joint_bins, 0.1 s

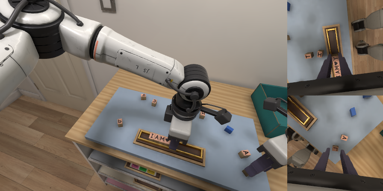R joints 111 63 -121 126 -89 75 -149, 358 -268 77, 0 0 -100, 49 -87 0, 38. L joints 102 5 -111 96 -79 69 -9, 391 -29 64, 0 0 -100, -100 10 0, 23. Torso joints 341. Base. Camera 149 19 512, 69 16 -71, 23 -97 0

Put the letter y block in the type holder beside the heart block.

128 128 128 128 128 128 128 76 128 128 128 128 128 128 128 76 128 128 128 128
